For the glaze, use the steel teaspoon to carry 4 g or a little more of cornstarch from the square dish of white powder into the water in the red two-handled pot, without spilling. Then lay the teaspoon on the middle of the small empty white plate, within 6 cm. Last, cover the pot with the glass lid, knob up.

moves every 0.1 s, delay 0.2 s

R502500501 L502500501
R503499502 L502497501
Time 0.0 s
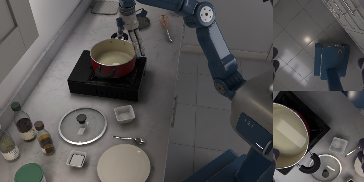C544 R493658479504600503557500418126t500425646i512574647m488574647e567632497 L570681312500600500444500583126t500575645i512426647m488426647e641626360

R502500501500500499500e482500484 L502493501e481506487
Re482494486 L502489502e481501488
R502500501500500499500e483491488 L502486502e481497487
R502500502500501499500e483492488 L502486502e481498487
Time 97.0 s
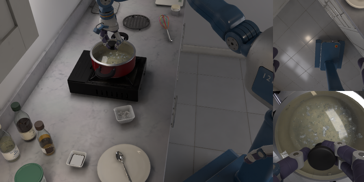C544 R474677505509600501419506558021t500479644i512514645m488521645e551613526 L569623312500600500444500583126t500575645i512426647m488426647e641567361

Rt500487501i500520501m500516501
Ri500510500m500506500
Ri500503500m500499500
R508498505
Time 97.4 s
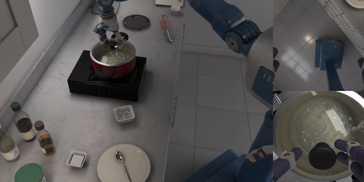C544 R474676505509600501419506558056t500463645i512536646m488538646e552613526 L570623312500600500444500583126t500575645i512426647m488426647e641567361

R509496505501501499500
R509492505502501498500
R510486503503501497500
R509480499503500497500
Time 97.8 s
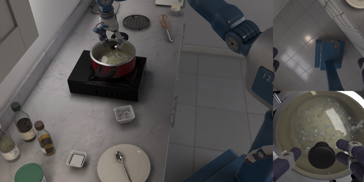C544 R474675505510599503419506559057t500462645i512537646m488537646e551611525 L570623312500600500444500583126t500575645i512426647m488426647e641567361

R511479489502500498500
R514481479502500498500
R517485467
R519489459
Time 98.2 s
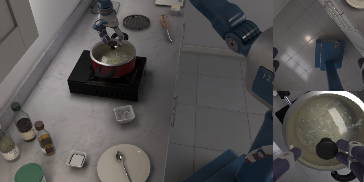C544 R476667500512599507419506558057t500462645i512537646m488537646e551604520 L570623312500600500444500583126t500575645i512426647m488426647e641567361

R519492457
R518493458499501500500
R515494467
R512495478
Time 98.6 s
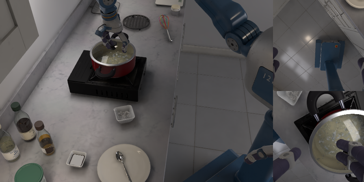C544 R481664483513599508419506558057t500462645i512537646m488537646e552596514 L570623312500600500444500583126t500575645i512426647m488426647e641567361

R508497491
R505499500
hold
hold
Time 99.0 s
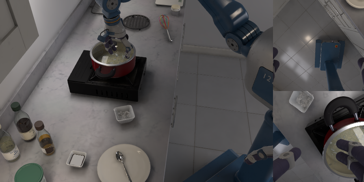C544 R483663474513599507419506559057t500462645i512537646m488537646e552591508 L570623312500600500444500583126t500575645i512426647m488426647e641567361

hold
hold
hold
R503498504
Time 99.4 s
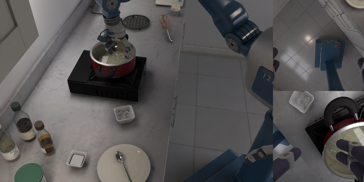C544 R483663474513599507419506559057t500462645i512537646m488537646e552591508 L570623312500600500444500583126t500575645i512426647m488426647e641567361

hold
hold
hold
hold
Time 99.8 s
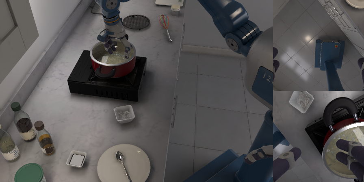C544 R483663474513599507419506559057t500462645i512537646m488537646e552591508 L570623312500600500444500583126t500575645i512426647m488426647e641567361

hold
hold
hold
hold
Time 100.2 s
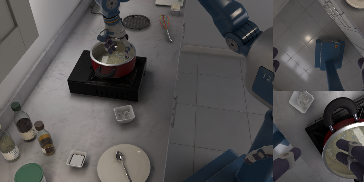C544 R483663474513599507419506559057t500462645i512537646m488537646e552591508 L570623312500600500444500583126t500575645i512426647m488426647e641567361

hold
hold
hold
hold
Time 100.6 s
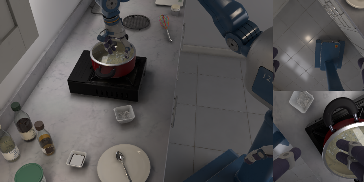C544 R483663474513599507419506559057t500462645i512537646m488537646e552591508 L570623312500600500444500583126t500575645i512426647m488426647e641567361

hold
hold
hold
hold
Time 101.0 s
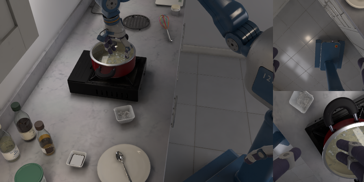C544 R483663474513599507419506559057t500462645i512537646m488537646e552591508 L570623312500600500444500583126t500575645i512426647m488426647e641567361

hold
hold
hold
hold
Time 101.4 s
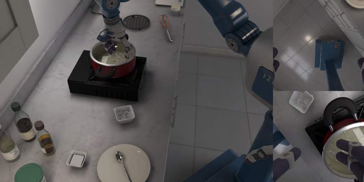C544 R483663474513599507419506559057t500462645i512537646m488537646e552591508 L570623312500600500444500583126t500575645i512426647m488426647e641567361

done
